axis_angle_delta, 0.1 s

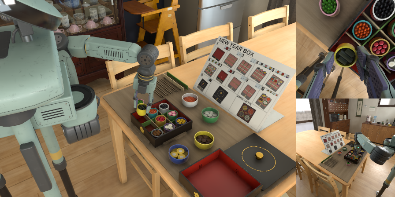R 493 173 824, -11 8 -99, 80 -58 -14, 45. Base. Camera 241 -670 1523, 25 76 -60, 94 -34 -3

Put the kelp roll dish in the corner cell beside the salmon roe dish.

position: 0.0 0.0 -0.1; gripper: 3.8
base: 0.0 0.0 0.0
